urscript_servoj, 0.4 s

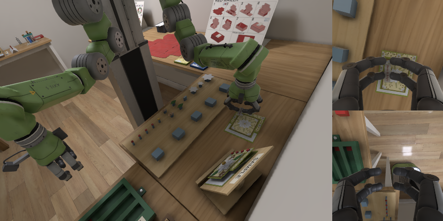R joints 56 -28 96 42 122 147 -116, 299 -514 910, 0 3 -100, -100 -1 0, 22, tips 18 -19 131, 18 19 130, -18 19 131, -18 -19 130. L joints -23 31 14 64 57 -160 -79, 556 55 846, -6 26 -96, 97 23 0, 5, tips 19 11 130, 18 -10 129, -18 -12 130, -18 12 130. Torso joints 678. Base. Camera 731 -429 1312, -60 43 -67, 70 69 -18
servoj([0.9813, -0.4825, 1.6833, 0.7328, 2.1252, 2.5681, -2.0169]) # right
rq_move(210) # right
set_thumb([0.018, -0.019, 0.131]) # right
set_index([0.018, 0.019, 0.130]) # right
set_middle([-0.018, 0.019, 0.131]) # right
set_ring([-0.018, -0.019, 0.130]) # right
servoj([-0.3966, 0.5341, 0.2524, 1.1107, 0.9917, -2.7930, -1.3723]) # left
rq_move(244) # left
set_thumb([0.019, 0.011, 0.130]) # left
set_index([0.018, -0.010, 0.129]) # left
set_middle([-0.018, -0.012, 0.130]) # left
set_ring([-0.018, 0.012, 0.130]) # left
set_torso([0.678])
set_base([0.000, 0.000, 0.0000])

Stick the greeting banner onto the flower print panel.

servoj([0.9812, -0.4814, 1.6830, 0.7316, 2.1250, 2.5685, -2.0170]) # right
rq_move(211) # right
set_thumb([0.018, -0.020, 0.131]) # right
set_middle([-0.018, 0.019, 0.130]) # right
servoj([-0.4037, 0.5604, 0.1837, 1.1642, 0.9204, -2.7314, -1.5629]) # left
rq_move(245) # left
set_index([0.018, -0.011, 0.129]) # left
set_middle([-0.018, -0.011, 0.129]) # left
set_ring([-0.018, 0.010, 0.129]) # left
set_base([0.000, 0.000, 0.0004])
